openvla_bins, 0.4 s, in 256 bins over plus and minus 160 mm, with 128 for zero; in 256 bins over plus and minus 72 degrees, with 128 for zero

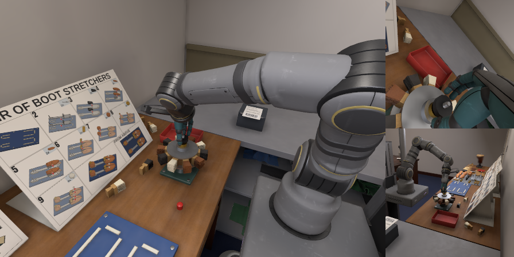R -29 26 622, -6 85 53, 31 -49 81, 42, tips 13 12 104, 20 67 106, 5 67 105. Base. Camera 486, 6 -85 -53

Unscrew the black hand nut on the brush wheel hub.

127 128 128 124 188 166 110 128 132 128 128 124 128 128 124 128 128 128 128
